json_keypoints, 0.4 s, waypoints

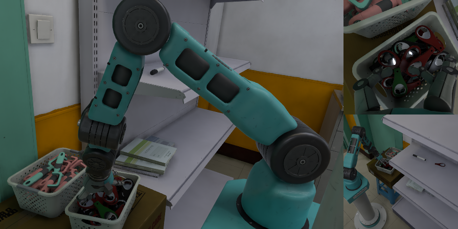R 483 84 805, 35 -30 -89, -25 -94 22, 28, tips 0 -23 107, 19 83 111, 0 20 109, -19 81 113. Camera 43 560 1299, 40 -85 -34, -89 -45 10
{"arm": {"points": [441.1, 119.3, 911.1, 489.6, 106.3, 799.5, 477.4, 60.9, 809.9], "thumb": [0.0, -22.9, 107.4], "index": [19.3, 83.2, 111.1], "middle": [0.0, 20.1, 109.5], "ring": [-19.3, 80.6, 113.3]}}

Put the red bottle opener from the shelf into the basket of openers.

{"arm": {"points": [441.5, 118.8, 934.2, 491.3, 110.5, 821.5, 476.2, 55.3, 834.1], "thumb": [0.0, -27.6, 108.0], "index": [19.3, 85.8, 108.8], "middle": [0.0, 26.2, 109.4], "ring": [-19.3, 86.9, 108.6]}}
